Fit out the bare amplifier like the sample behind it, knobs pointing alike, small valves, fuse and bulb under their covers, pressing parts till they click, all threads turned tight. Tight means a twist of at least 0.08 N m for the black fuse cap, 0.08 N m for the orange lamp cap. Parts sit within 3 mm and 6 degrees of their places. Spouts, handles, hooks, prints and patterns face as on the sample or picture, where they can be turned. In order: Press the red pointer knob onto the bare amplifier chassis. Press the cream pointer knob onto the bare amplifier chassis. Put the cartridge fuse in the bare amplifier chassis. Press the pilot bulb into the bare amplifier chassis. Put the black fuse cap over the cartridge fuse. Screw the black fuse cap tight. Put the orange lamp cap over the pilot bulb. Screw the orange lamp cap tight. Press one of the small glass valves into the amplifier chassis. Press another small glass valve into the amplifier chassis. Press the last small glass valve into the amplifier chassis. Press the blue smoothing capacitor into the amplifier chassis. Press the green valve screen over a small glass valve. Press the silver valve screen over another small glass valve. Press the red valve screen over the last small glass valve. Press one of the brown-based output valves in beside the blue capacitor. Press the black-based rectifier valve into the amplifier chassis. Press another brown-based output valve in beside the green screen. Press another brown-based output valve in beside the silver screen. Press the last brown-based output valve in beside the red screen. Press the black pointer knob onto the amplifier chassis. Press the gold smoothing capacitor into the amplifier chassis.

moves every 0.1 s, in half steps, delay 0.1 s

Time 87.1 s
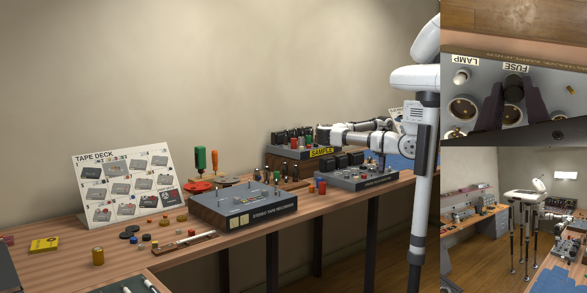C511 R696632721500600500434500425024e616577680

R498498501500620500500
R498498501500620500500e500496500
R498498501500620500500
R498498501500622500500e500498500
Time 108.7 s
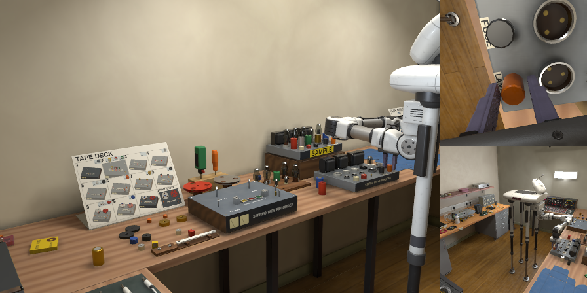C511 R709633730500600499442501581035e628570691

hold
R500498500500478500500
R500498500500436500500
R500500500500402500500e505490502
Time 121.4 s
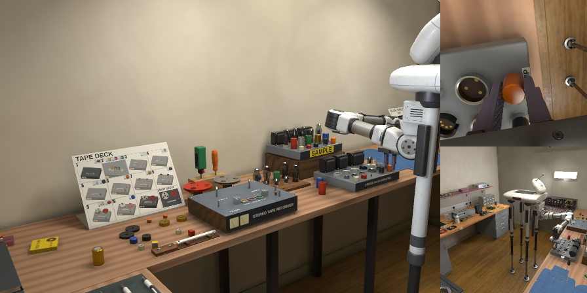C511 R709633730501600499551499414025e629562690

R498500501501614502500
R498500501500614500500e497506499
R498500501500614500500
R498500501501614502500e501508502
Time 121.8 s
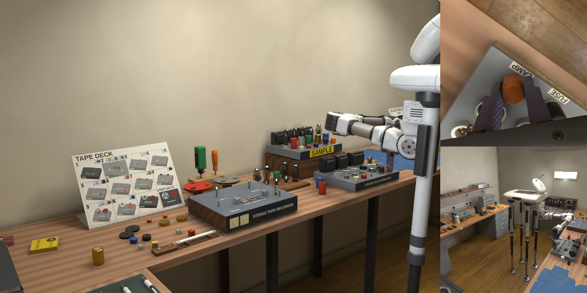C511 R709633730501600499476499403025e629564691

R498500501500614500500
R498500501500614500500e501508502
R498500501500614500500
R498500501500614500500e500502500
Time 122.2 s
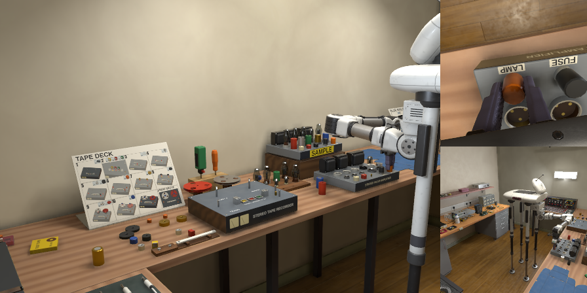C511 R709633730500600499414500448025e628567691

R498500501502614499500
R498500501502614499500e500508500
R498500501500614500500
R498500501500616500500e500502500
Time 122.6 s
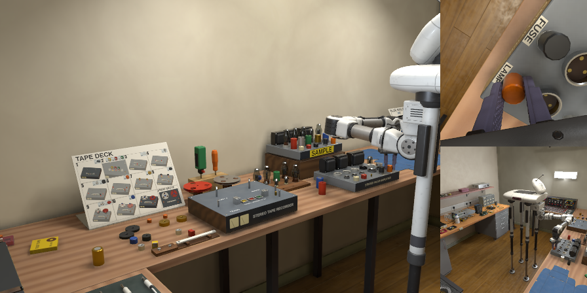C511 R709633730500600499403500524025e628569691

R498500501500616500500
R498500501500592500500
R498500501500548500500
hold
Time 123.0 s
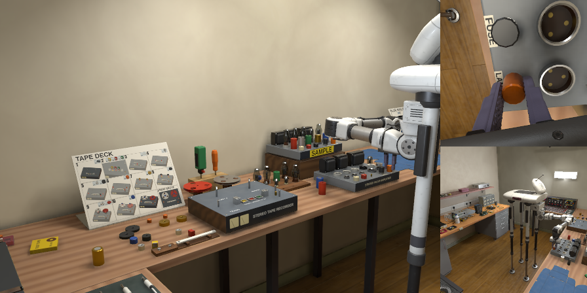C511 R709633730500600499440501580025e628570691

hold
R498500501500500500510
R498500501500500500509
hold
hold
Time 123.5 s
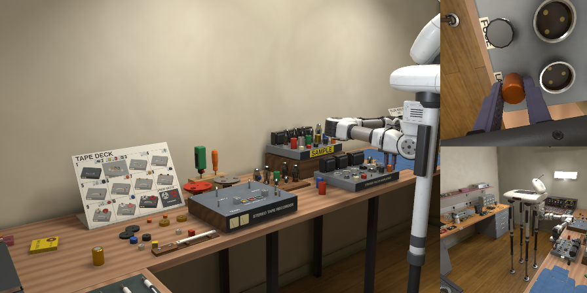C511 R709633730500600499442501582025e628571691

hold
hold
R502500499500492500500
R502500499500456500500e503490501
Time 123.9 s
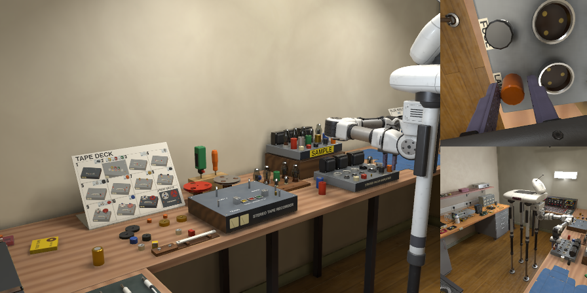C511 R709633730500600499442501581034e628571691

R502500499500416500500
R500500500500392500500e499486498
R500500500500386500500
R500498500500386500500
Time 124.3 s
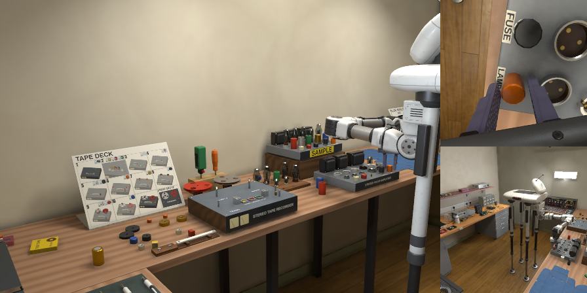C511 R709633730500600499411501547034e628569691

R500498500500386500500e503492501
R500500500500386500500
R500500500500386500500e502486499
R500502500500386500500
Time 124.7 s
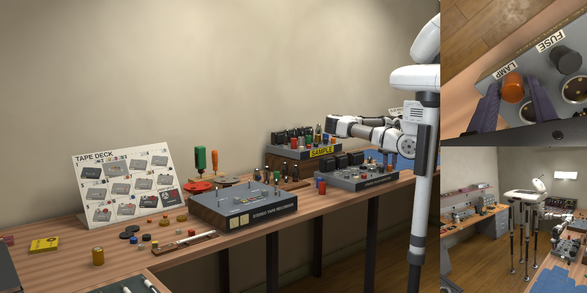C511 R709633730500600499404500470034e628567691

R500500500500386500500e502486499
R500500500500386500500
R500500500500386500500e502486499
R500500500500386500500
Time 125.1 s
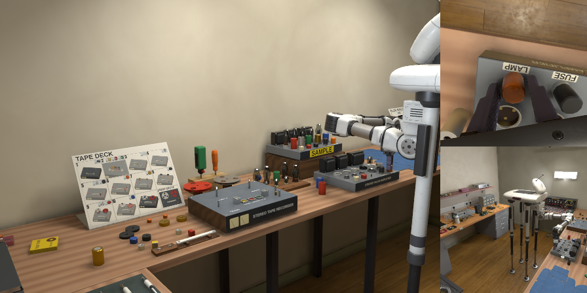C511 R709633730500600499453500412034e628565691

R500500500500386500500e504486500
R500500500500386500500
R500500500500386500500e504486500
R500500500500384500500
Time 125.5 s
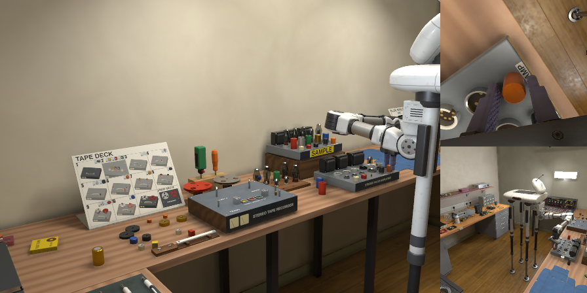C511 R709633730500600500529500404034e629563690

R500500500500384500500e504480498
R500500500500386500500
R500498500500386500500e504480498
R500500500500386500500
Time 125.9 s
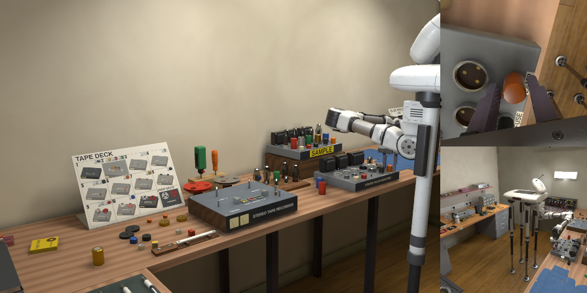C511 R709633730500600500588500453034e629560690

R500500500500386500500e506482500
R500500500500386500500
R500500500500386500500e506478498
R500500500499386498500
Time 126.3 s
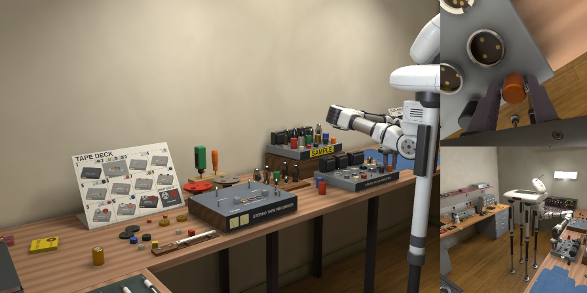C511 R709633730500600500596500529034e630557690

R500500500500394500500e506478498
R500500500500430500500
R500498500500470500500
R502500499
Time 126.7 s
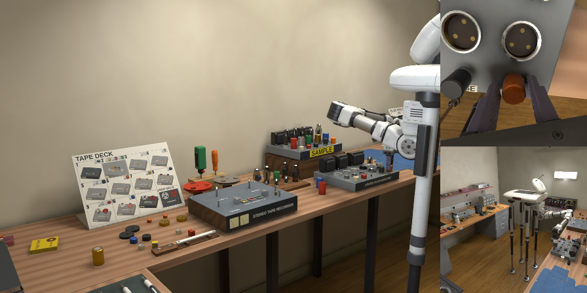C511 R709633730500600499556501583034e631553690

R500500500502500499494
hold
R500500500500500500500
hold
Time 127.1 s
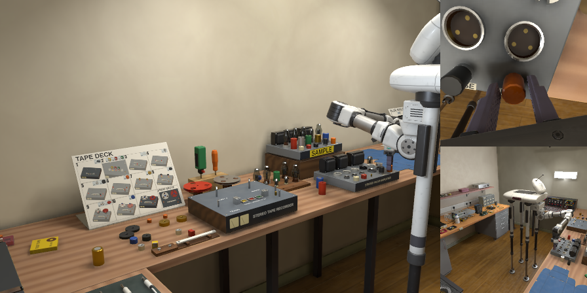C511 R709633730500600500554500584034e631553690

hold
R500500500500500500494
hold
R500500500500500500494
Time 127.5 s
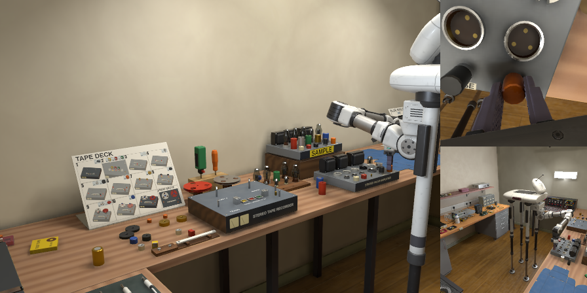C511 R709633730500600500554500584026e631553690

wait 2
R500500500500508500500
R500500500500544500500
R500500500500584500500e496512502
R500500500500610500500
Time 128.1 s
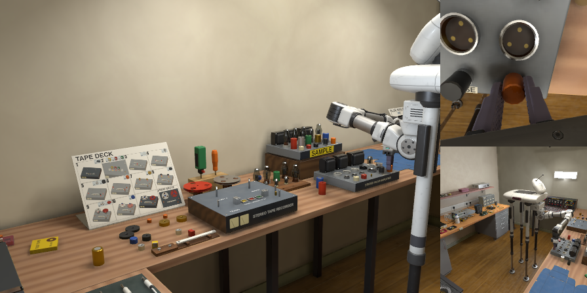C511 R709633730500600500568500573025e631554690

R500500500500614500500e496516502
R500500500500616500500
R500500500500616500500e496516502
R500500500500616500500
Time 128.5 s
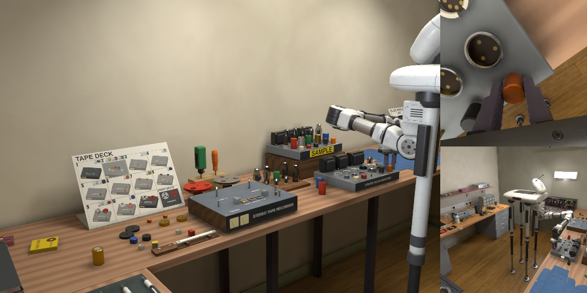C511 R709633730500600500600500503025e630557690

R500500500500614500500e498510501
R500500500500614500500
R498500501500614500500
R498500501500616500500e496512500
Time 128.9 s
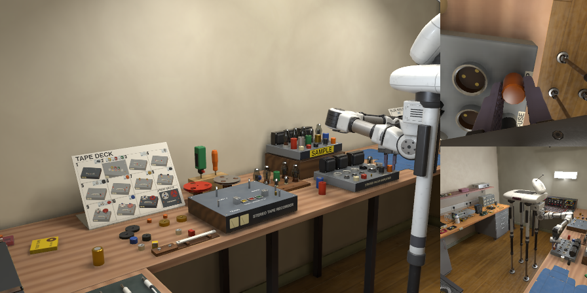C511 R709633730500600499573499432025e629561690

R498500501501616502500
R498500501501616502500
R498500501500614500500e498514501
R498500501500614500500
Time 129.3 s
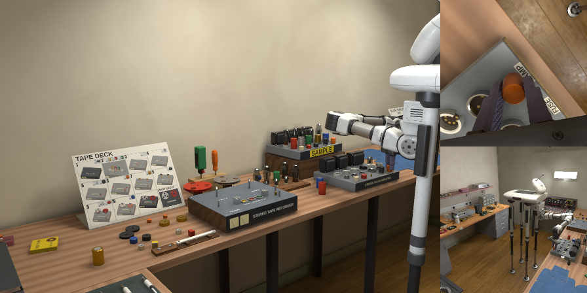C511 R709633730500600499502499400025e629564691

R498500501500616500500e495506498
R498498501500616500500
R498498501500616500500e497504499
R498498501500614500500
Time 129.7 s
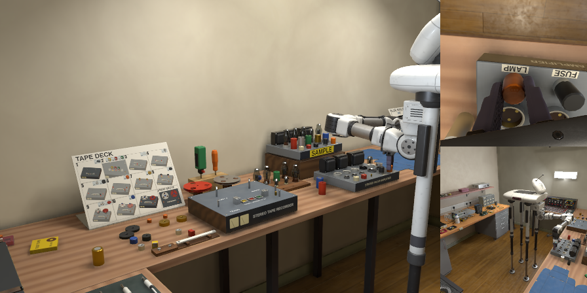C511 R709633730500600499431500428025e629566691

R498498501500614500500e497504499
R498498501500616500500
R498498501500616500500e497504499
R498498501500616500500
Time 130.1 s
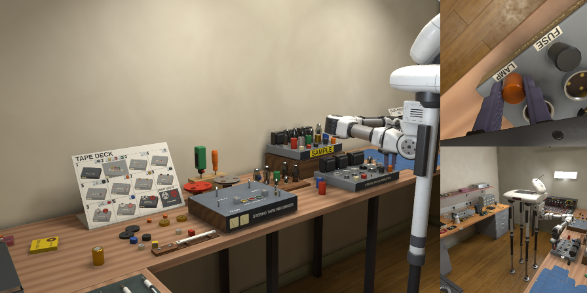C511 R709633730500600499400500499025e628568691

R498498501500608500500e497506499
R499498503500572500500
R498498501500532500500
hold
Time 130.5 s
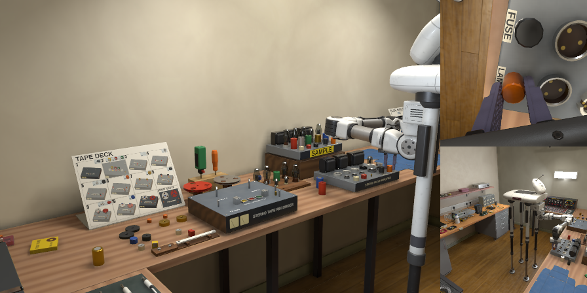C511 R709633731500600499417501555026e628570691

hold
R497500499500530500500
R497500499500554500500e500502500
R498500501501546502500
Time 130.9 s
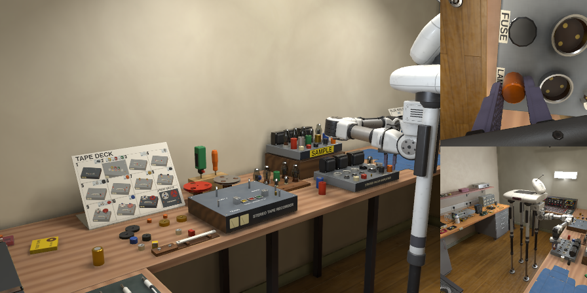C511 R709633730501600499425501566026e628570691

R498500501501520502500
hold
R498500501500502500500
hold
R498500501500502500510
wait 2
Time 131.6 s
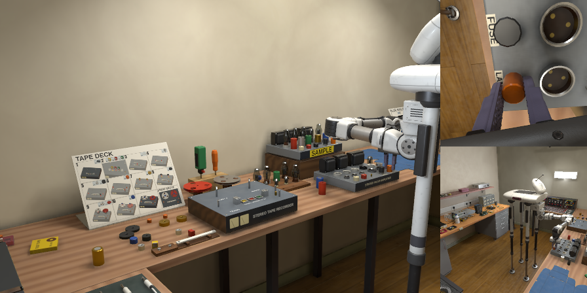C511 R709633730500600500434501576025e628570691

hold
hold
hold
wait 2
R502480499
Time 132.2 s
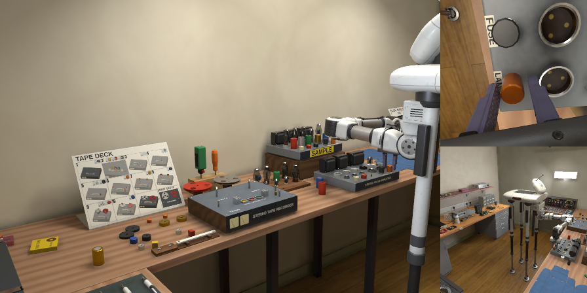C511 R709633731500600500435500576035e628570691

R500460500500498500500
R496432500500490500500e497462493
R487416499500480500497e492452486
R469404498500470500500e483444475
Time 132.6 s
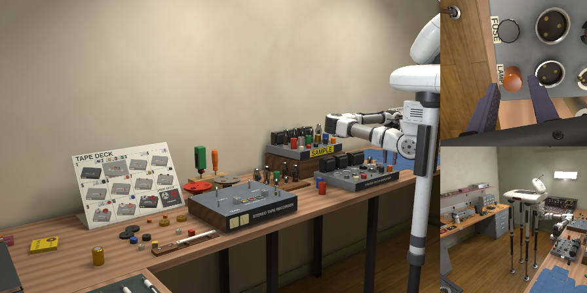C511 R709624731500600500432500573035e628567690

R453404496500466500500
R433410495500466500500
R420420494500466500500
R406434493498466501500e452468437
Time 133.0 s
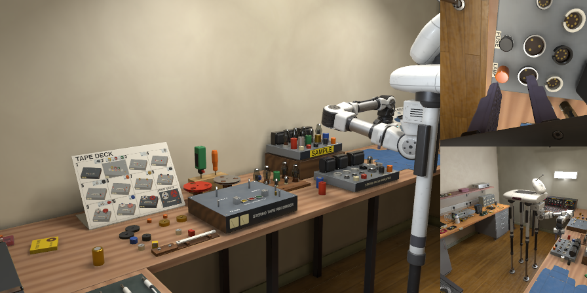C511 R698605730500600500417500556032e623557684

R401444491498466501500e453472433
R395454492498466501500e454478430
R393464492500466500500e456488430
R388472492500466500500e460490430
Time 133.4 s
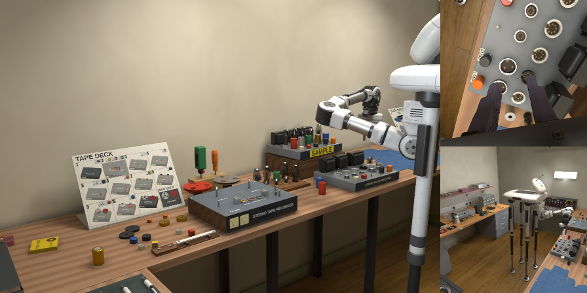C511 R678594729500600500406501535032e613552671

R388478492500466500500e462496429
R388484492500466500500e468496433
R386490491500466500500e471502436
R386496491499466503500e475502439
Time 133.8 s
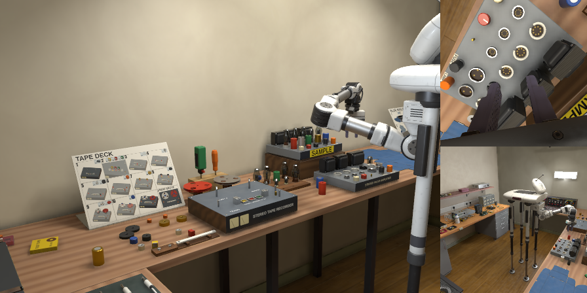C511 R656590727501600500401501512032e605551657

R386500491499466503500e477508445
R387506493501466502500e481508449
R387512493500466500500e482512451
R393516492500464500500e487508458
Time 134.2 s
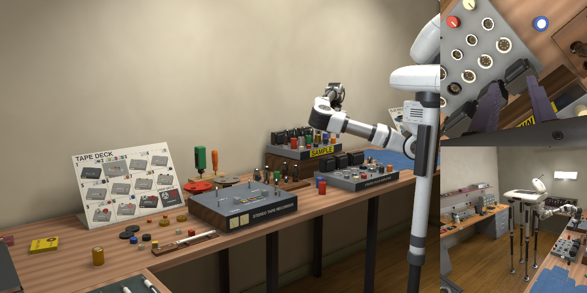C511 R633591725500600500401500488032e601552645

R399520492500462500500e490506465
R402526493501462502500
R402530493501462502500
R402538493500460500500
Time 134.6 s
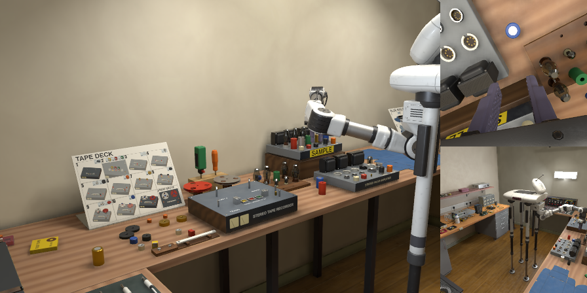C511 R613595724500600500407500463032e598554637

R404544492500460500500e492518482
R406554493500462500500e493520483
R409562494501464502500
R415576494501466502500
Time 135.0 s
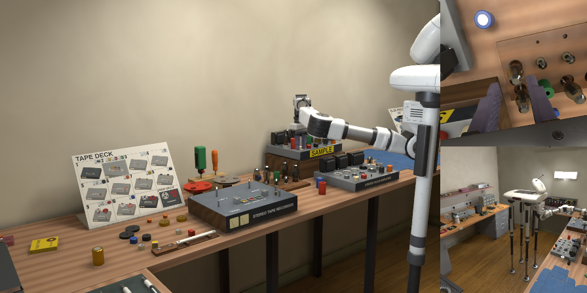C511 R594604723501600500420501440032e597558634

R426586494501470502500
R444590495500476500500e494542496
R462588498500484500500e496538500
R478576500500490500500e497534499
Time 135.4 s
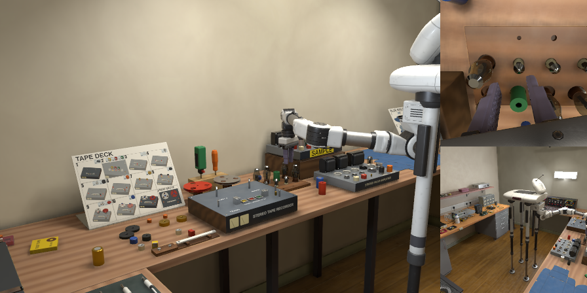C511 R580622721501600500434500425032e595567633

R491558499501494502500
R497532499
hold
R501500502500500500500
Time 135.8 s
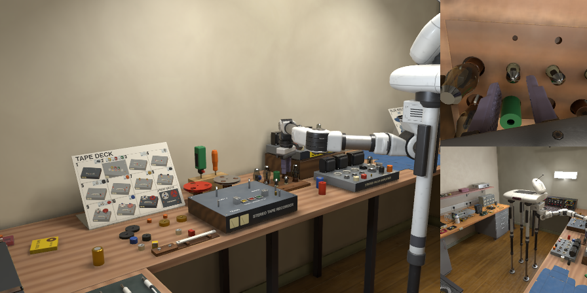C511 R578632721500600500436500423032e595573632

hold
hold
R500514500
R500532500
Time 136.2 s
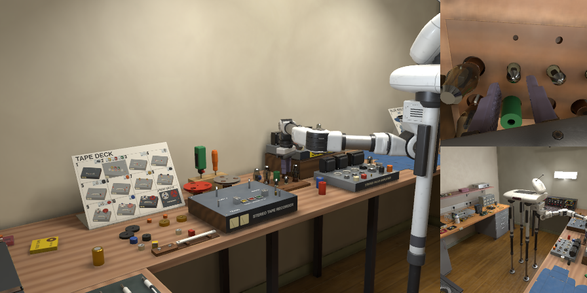C511 R578632722500600500436500423032e595573633

R500548500
R500550500
R500542500e500514500
R500530500
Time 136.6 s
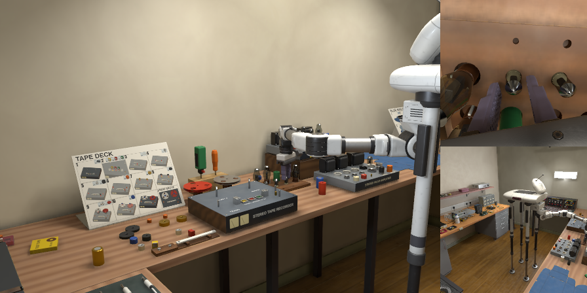C511 R579641722500600500436500423032e594577633

R500516500
hold
hold
hold
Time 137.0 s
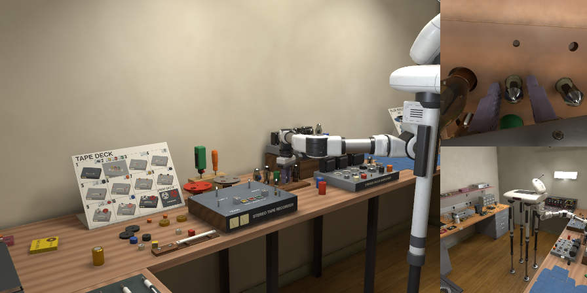C511 R579644722500600500436500423032e594578633

R500500500500500500467
hold
hold
hold
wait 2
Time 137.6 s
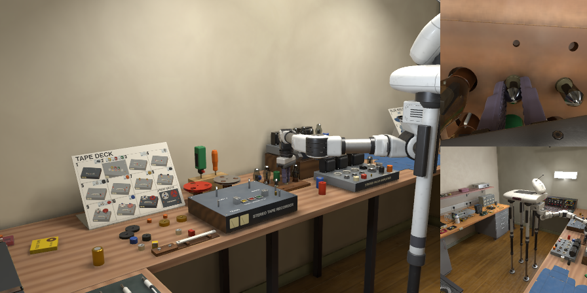C511 R579644722500600500436500423018e594578633

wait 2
R500480500
R500458500500498500500
R504432498500486500500
R510418498500476500500
R524404501500468500500e503444501
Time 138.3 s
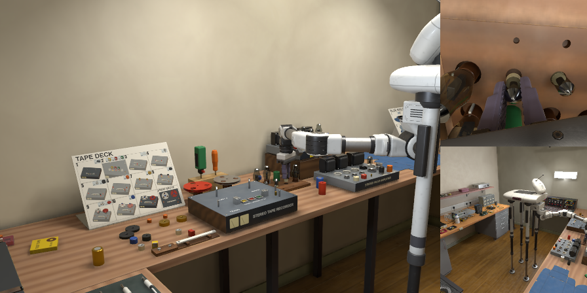C511 R579637721500600500439500421018e594575633

R541400500500464500500
R564410502499462498500
R581426501499462498500
R596448502499464498500e505464502
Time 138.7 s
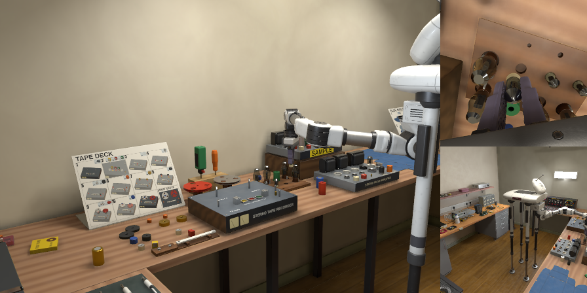C511 R586618722500600500460500409018e595565632

R607464501500464500500e506468504
R611482502500462500500e506476508
R613496501499462498500e505484513
R614506503499462498500e506484519
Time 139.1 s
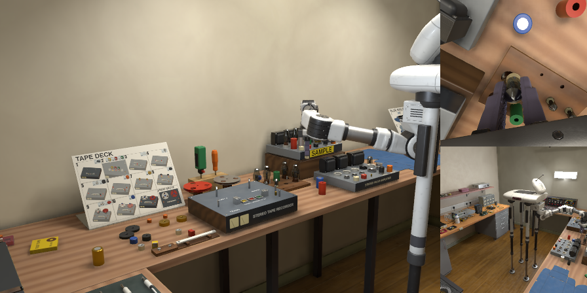C511 R606609722500600500484500401018e596559632

R614512503499462498500
R612518504500462500500
R611526502499462498500e510494539
R611530502499464498500e511492543
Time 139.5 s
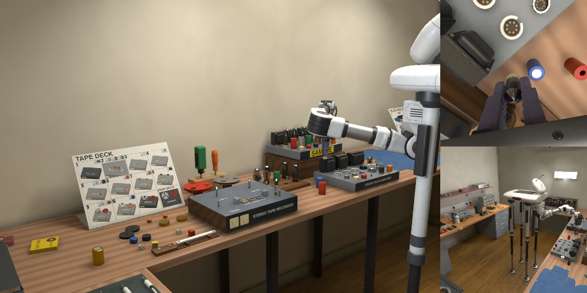C511 R629611722500600500510500400018e598557638

R608532501499462498500e514494549
R607534503500462500500e517498556
R605538502500462500500e521500561
R600538502500466500500e523500562
